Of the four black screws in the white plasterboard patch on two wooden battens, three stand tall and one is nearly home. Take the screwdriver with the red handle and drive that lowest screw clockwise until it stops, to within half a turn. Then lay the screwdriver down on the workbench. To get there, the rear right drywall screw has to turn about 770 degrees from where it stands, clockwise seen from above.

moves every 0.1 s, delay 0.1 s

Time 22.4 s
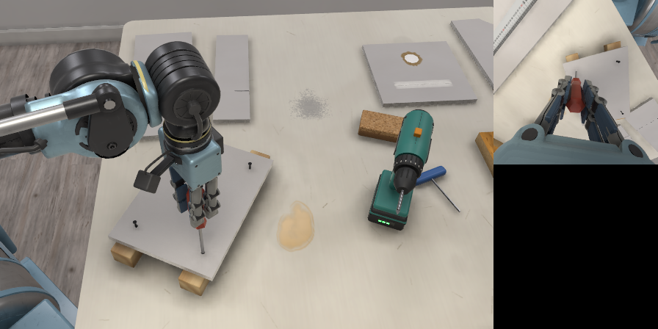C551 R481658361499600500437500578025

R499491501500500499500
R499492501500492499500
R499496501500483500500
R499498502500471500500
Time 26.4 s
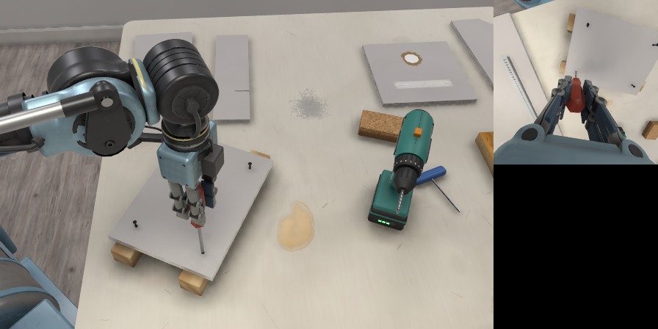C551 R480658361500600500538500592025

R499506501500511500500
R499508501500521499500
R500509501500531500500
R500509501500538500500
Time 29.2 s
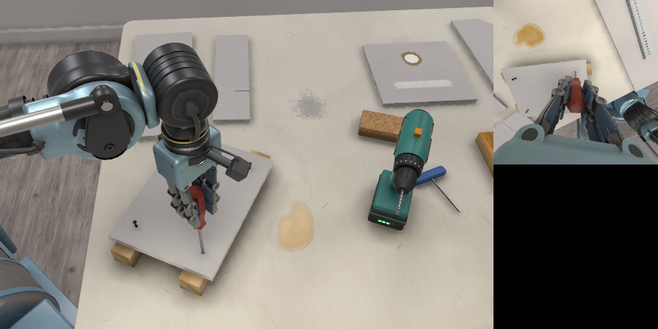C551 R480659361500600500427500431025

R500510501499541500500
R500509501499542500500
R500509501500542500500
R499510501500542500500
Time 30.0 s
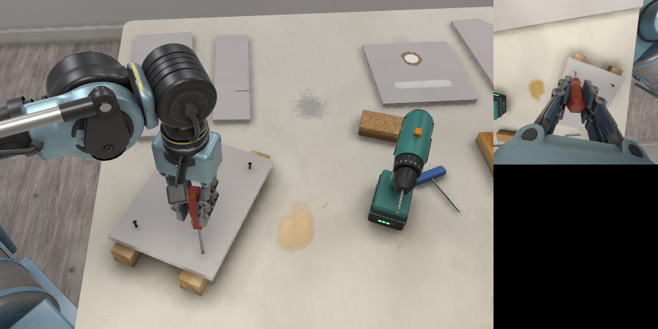C551 R480659361500600501406500535025

R500510501499539500500
R500510501500532500500
R500510501500523500500
hold
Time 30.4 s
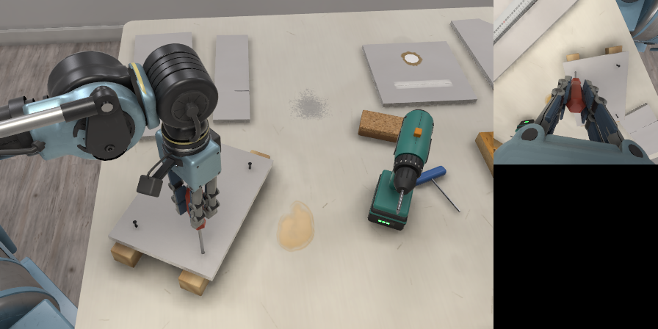C551 R480659361500600500433500574025

R500509501500505500500
hold
hold
R499503502
R499497502
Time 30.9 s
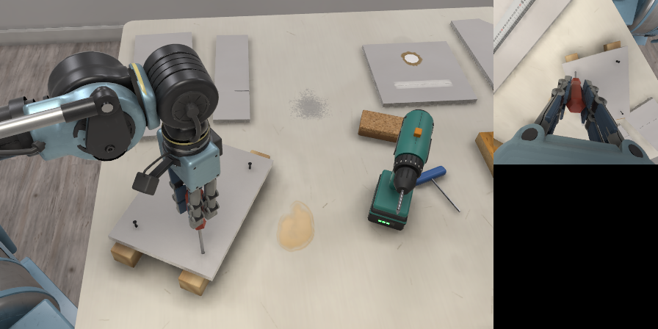C551 R480659361500600501437499578025

R499493501
R499490501500499500500
R499492501500492500500
R499496501499484500500
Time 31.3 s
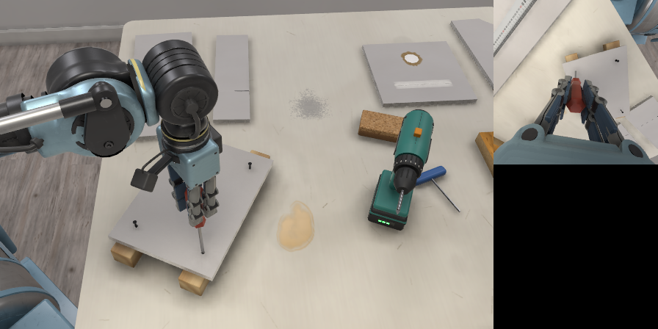C551 R480657361500600501438499578025

R500499501500471500500
R500499502500460500500
R499499501500452500500
R498499501500448500500
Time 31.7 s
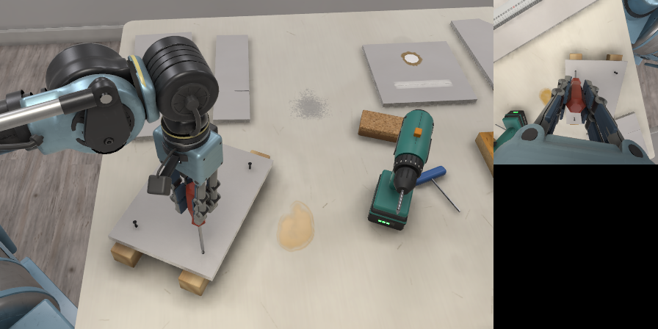C551 R481656361500600500414500550025

R499499501500445500500
R500499501500444500500
R499499501500444500500
R499499501500445500500
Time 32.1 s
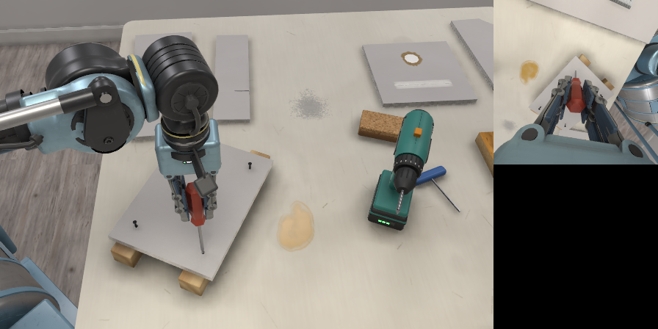C551 R481656361500600500403500477025

R499499501500445500500
R499499501500444500500
R499499501500444500500
R499499501500444500500
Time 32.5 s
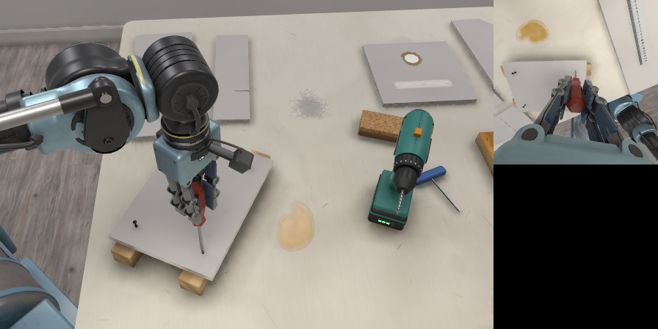C551 R481656361500600500448500415025

R499499501500445500500
R499499501500445500500
R499499501500444500500
R499499501500444500500
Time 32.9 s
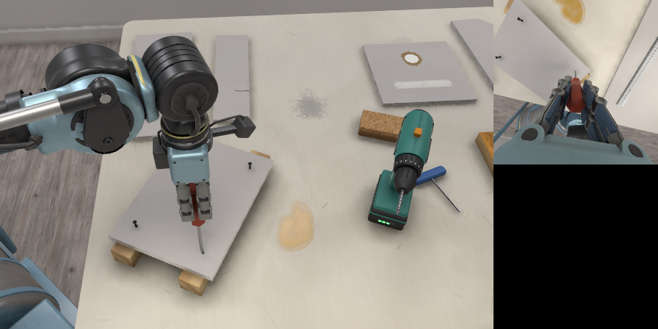C551 R480656361500600500523500403025

R499499501500444500500
R499499502500444500500
R499499502500444500500
R499499501500445500500
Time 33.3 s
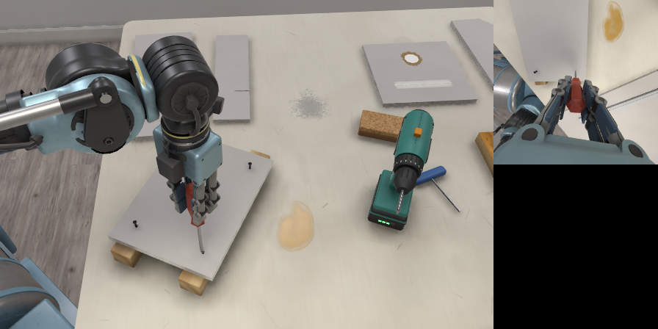C551 R480656361500600500585500448025

R499499501500445500500
R499499501500444500500
R499499501500444500500
R499499501500445500500
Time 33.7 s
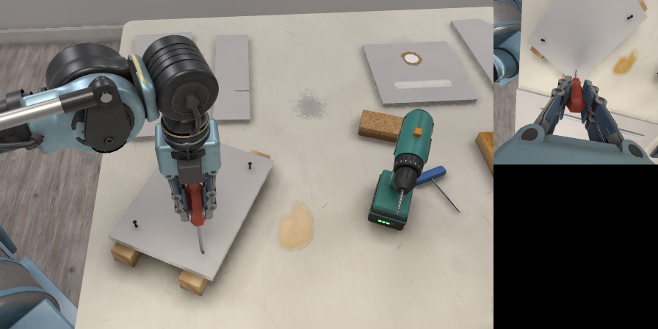C551 R480656361500600500597500524025

R499499501501450500500
R499499501501456500500
R499499501500466500500
R499499501500476499500
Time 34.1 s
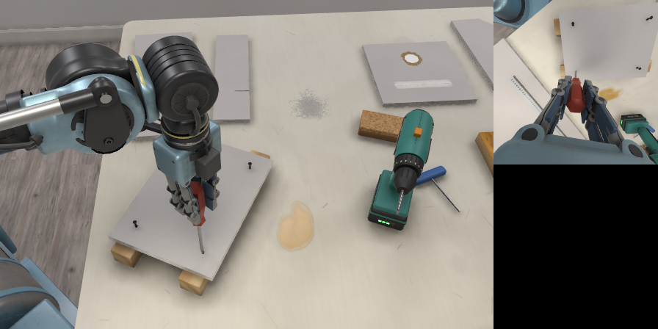C551 R480656361500600500558500581025

R500499501500487500500
R499499501500495500500
hold
hold
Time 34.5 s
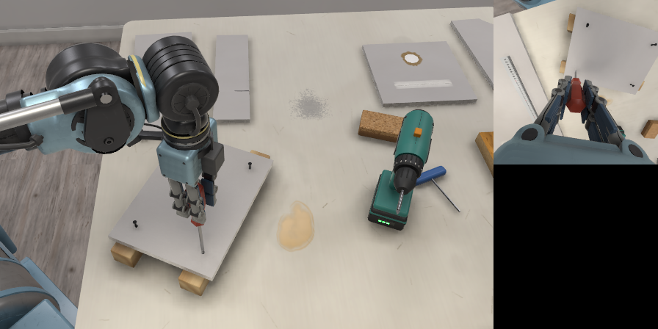C551 R481656361500600500538500592025

hold
R499502502
R499505502
R499506502
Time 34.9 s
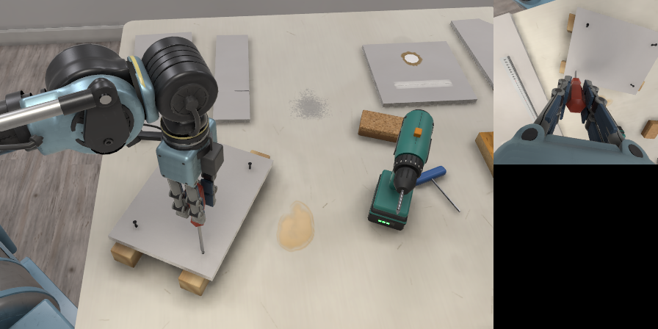C551 R480657361500600500538500592025

R499506501500501500500
R499506501500508500500
R499506501500516500500
R499508501500527500500
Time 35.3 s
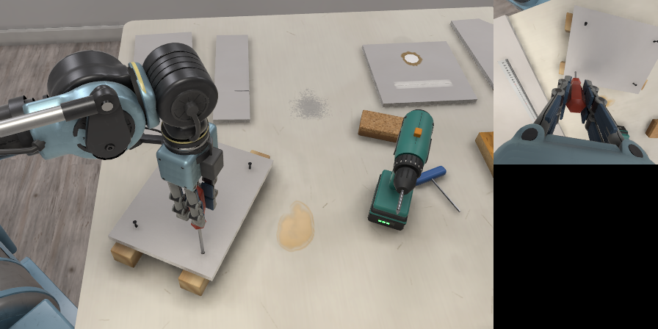C551 R480659361500600500545500589025

R499509501500535500500
R499509501500539500500
R500509501500541500500
R500509501500540501500
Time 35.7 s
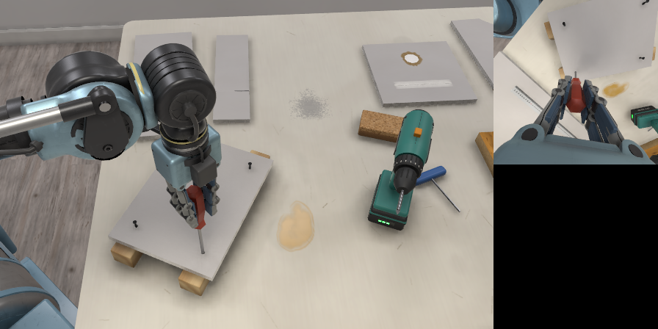C551 R480659361501600501580499560025

R500509501499532501500
R499509501499523500500
R499509501500517500500
R499509501500515500500
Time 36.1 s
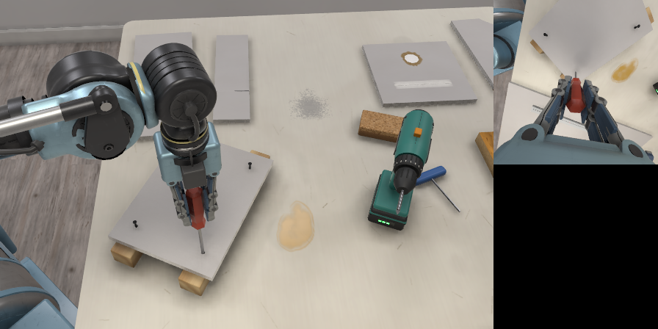C551 R480659361501600500597499525025

R500510501500515501500
R500509501500515501500
R500509501500515501500
R499510501499515500500
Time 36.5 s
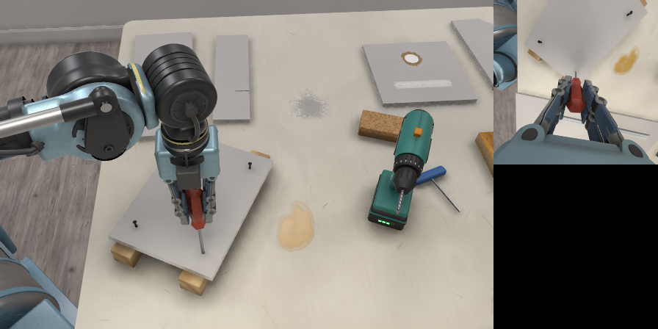C551 R480659361500600501600500507025

R499510501499521500500
R499509501500531500500
R500509501500539501500
R500510501500541501500
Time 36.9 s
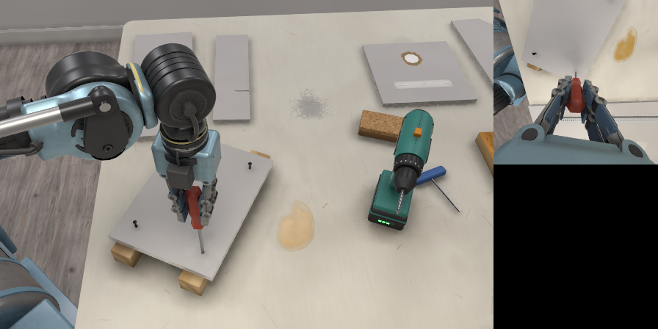C551 R480659361501600500597499474025

R500510501500541501500
R499509501500542500500
R499509501500542500500
R499510502500541500500
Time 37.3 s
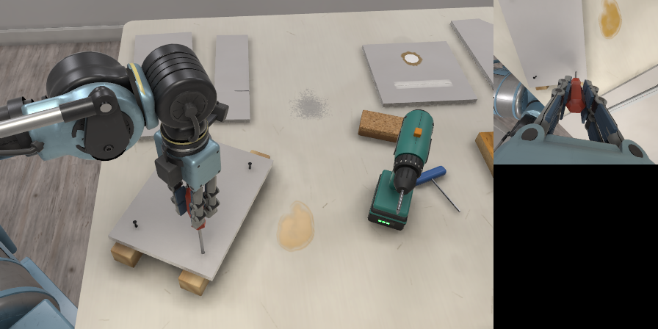C551 R480659361501600500568500427025

R500510501500541501500
R500509501500542501500
R500509501500542501500
R499510502499541500500
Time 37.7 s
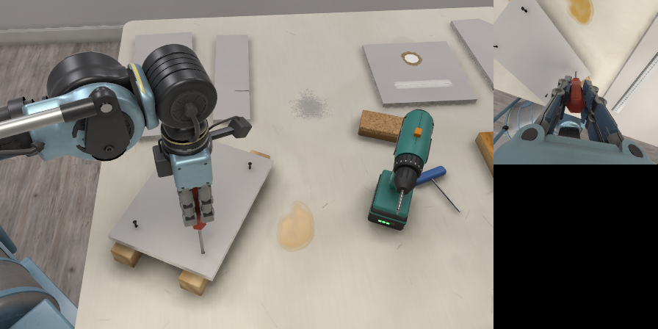C551 R480659361500600500519500402025

R499510501500541500500
R499509501500541500500
R500509501500542501500
R500510501500542501500
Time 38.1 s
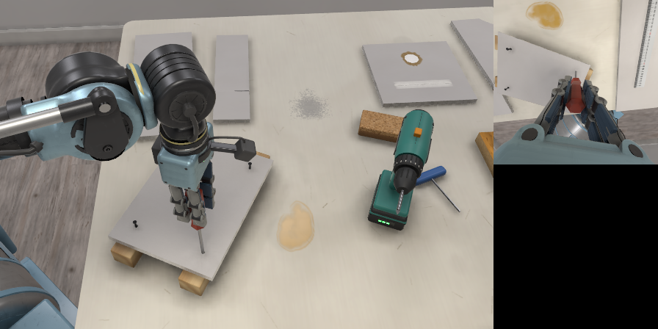C551 R480659361501600500465500406025

R500510501500541500500
R499509501500535500500
R500509501499529500500
R500510501500525500500
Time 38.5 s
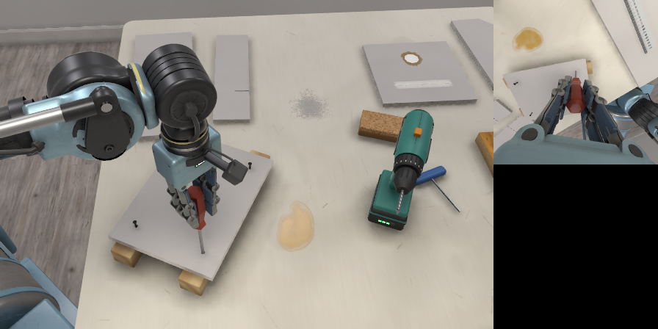C551 R480659361500600500424500435025

R499510501500523500500
R499510501500523500500
R499509501500523501500
R500509501500523501500
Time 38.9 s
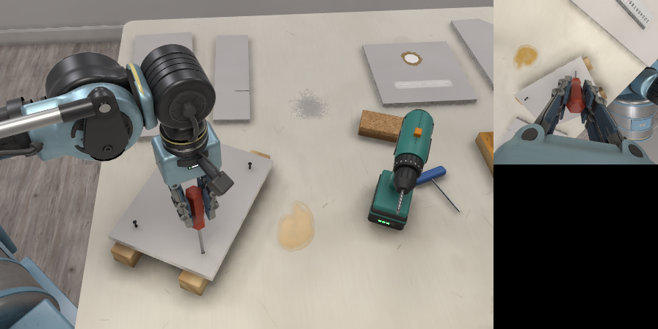C551 R480659361501600500408501461025

R500510501499523501500
R500510501499523500500
R499509501499523500500
R499509501500523500500
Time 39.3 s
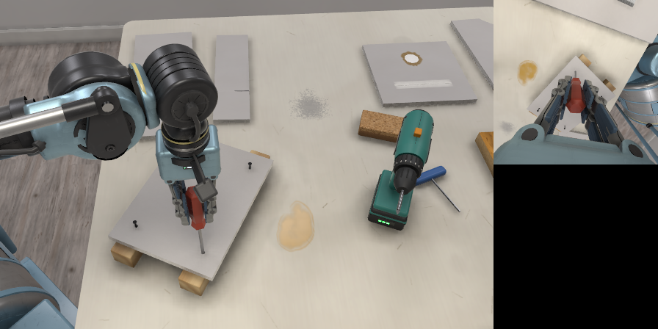C551 R480659361500600500401500490025

R499510501500523500500
R500499501500500500500
hold
R499500501
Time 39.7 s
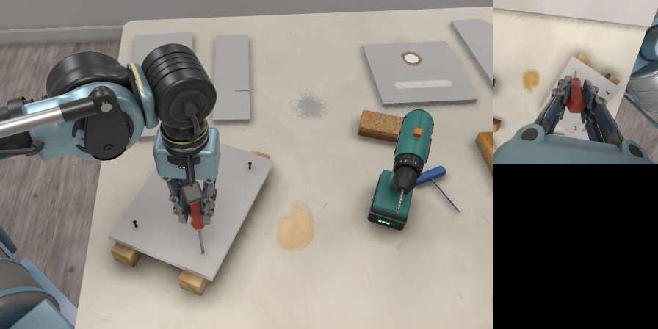C551 R480659361501600500400501501025

hold
hold
R499498501
R500491501
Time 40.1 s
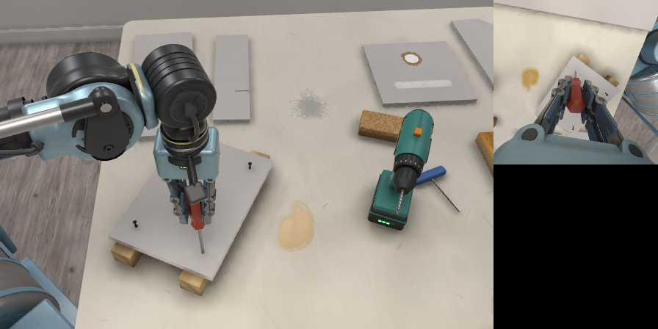C551 R480659361501600500400501501025

R503482500500499499500
R513476499499493497500
R524476497498485493500
R538484495496477490500
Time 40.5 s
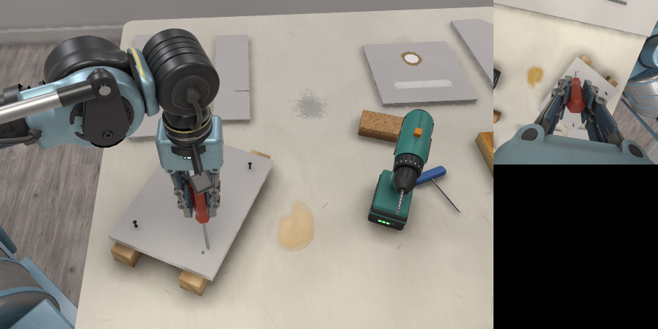C551 R484652361503600500400503494025

R545493493494473488500
R551500493493472488500
R551504493492473488500
R551508493491474489500
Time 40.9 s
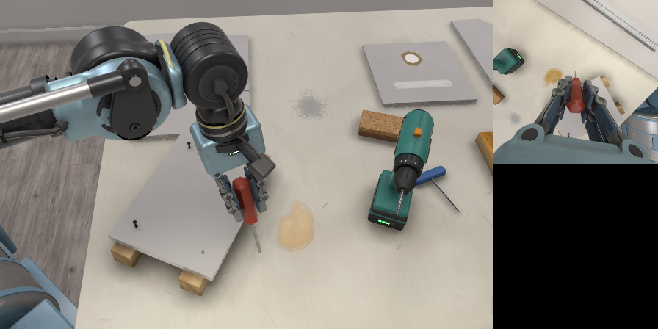C551 R503650358519598496411516458025

R550511493490474489500
R549515494488473490500
R547519494487472490500
R542526494485470490500
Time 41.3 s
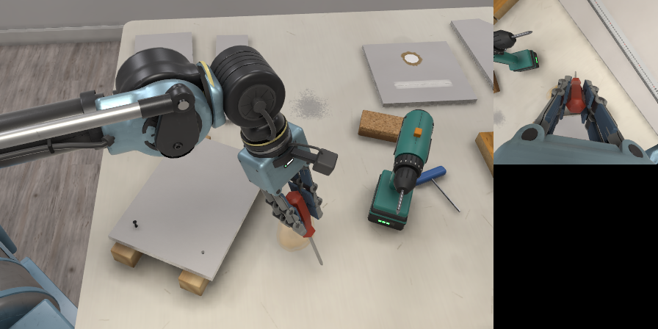C551 R523655355534594492435518426025

R536531494483469489500
R523533497483472490500
R511532499486477492500
R502528500491485496500
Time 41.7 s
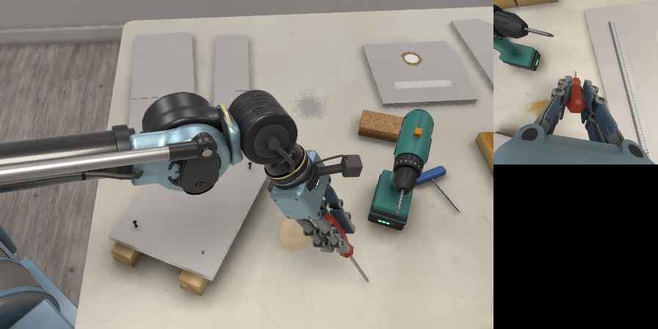C551 R537668353550586489471505404025

R499523500496493499505
R494515502
R489510503500500501500
R486509503501500504500
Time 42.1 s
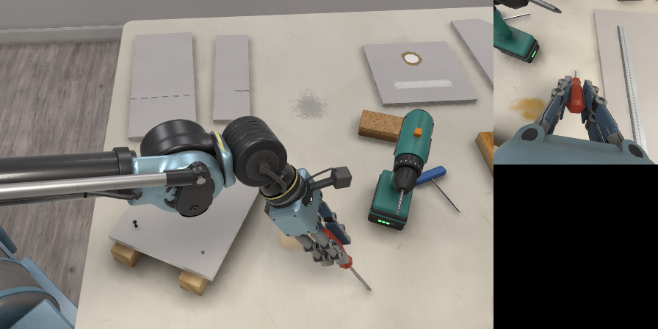C551 R536677353553584490481500402025

R486511503501500507500
R484514504502500511500
R482519505503500516500
R483522504503501519490
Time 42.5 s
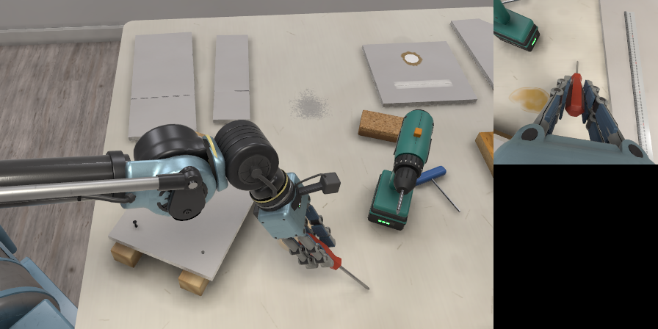C551 R530682354546588492482500402028

R485524503504501521490
R487525503504500522500
R488525503504500521500
R490524503503500518500
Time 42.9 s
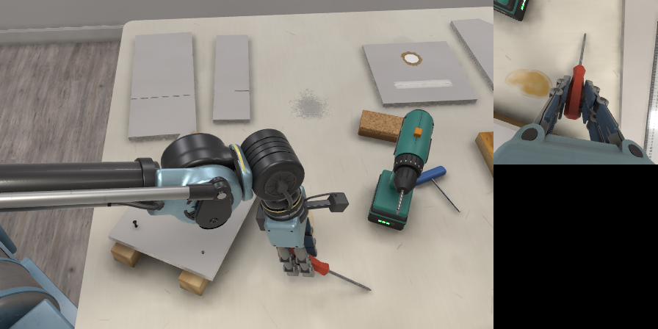C551 R524691355522598496481500402029

R493523502503500514500
R495519502502500510500
R496516502501500507500
R497513501501500505500
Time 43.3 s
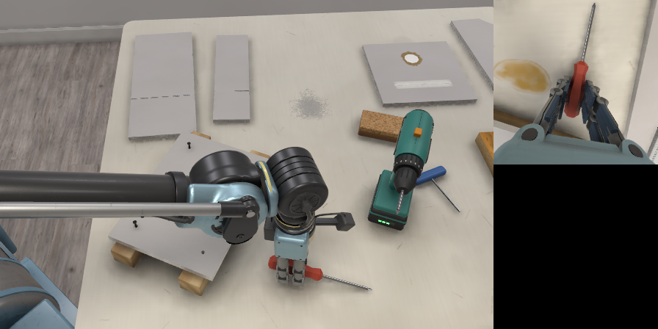C551 R522701356505600499481500402029

R498511501
R499506501
R499501501
hold
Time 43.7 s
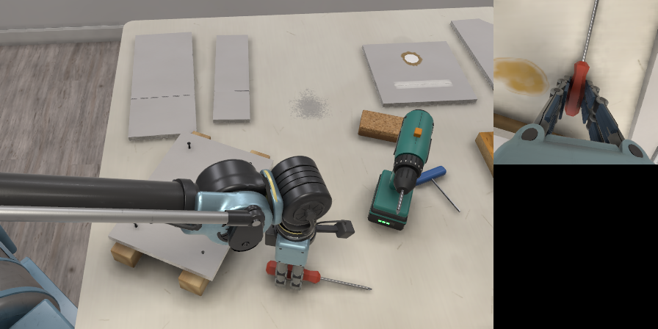C551 R521704356501600500481500402028

hold
R499500501500500500510
R499500501500500500507
hold
hold
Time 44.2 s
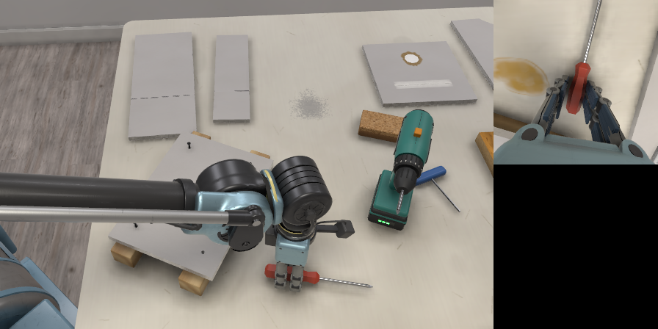C551 R521704356501600500481500402037

hold
hold
R500495500500500500506
R500488500
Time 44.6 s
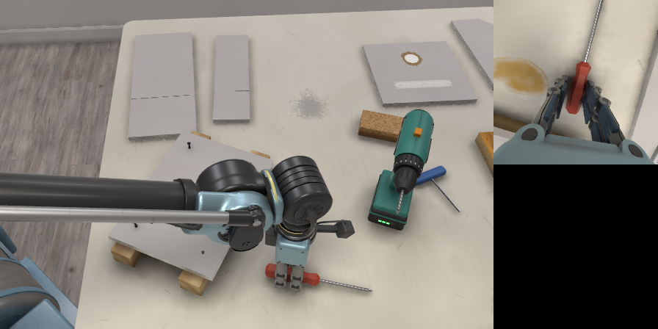C551 R521704356501600500481500402036

R499478501500500500510
R498469501
R499463501500500500510
R499460501
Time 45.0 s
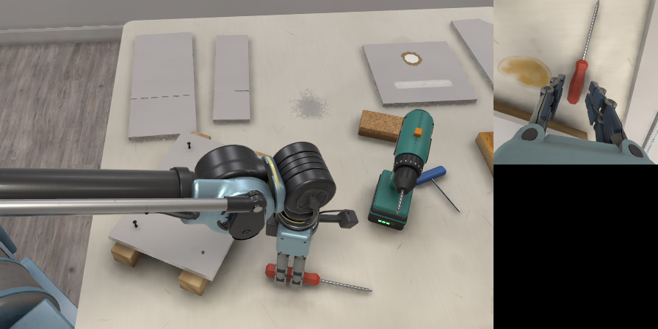C551 R521695356501600500481500402053

R499461501500500499508
R499463501
R500469501500500500504
R500476501
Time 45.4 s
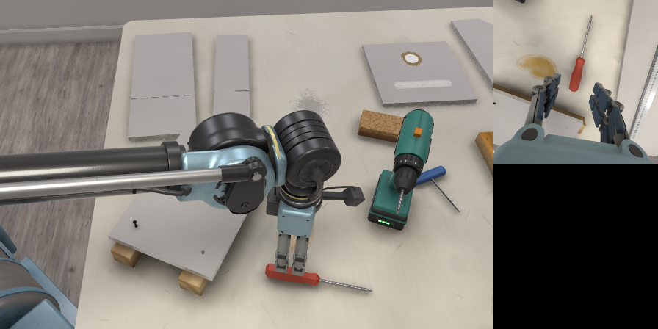C551 R521679356501600500481500402068

R499485501
R499493501
hold
hold
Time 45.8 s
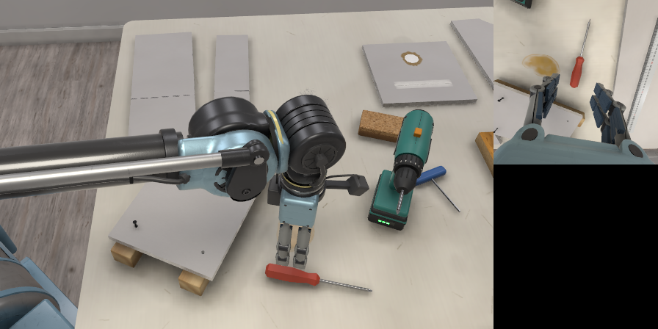C551 R521674356501600500481500402070

hold
hold
hold
hold
